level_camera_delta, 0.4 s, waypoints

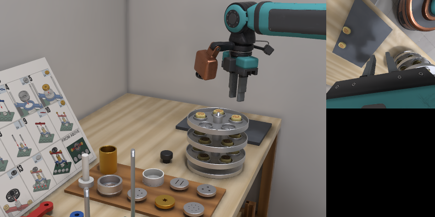R 223 392 1182, 0 100 -1, 44 -1 -90, 29. Camera 536, 1 35 94, 100 -2 0

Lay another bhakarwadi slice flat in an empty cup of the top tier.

R519547605501441499500
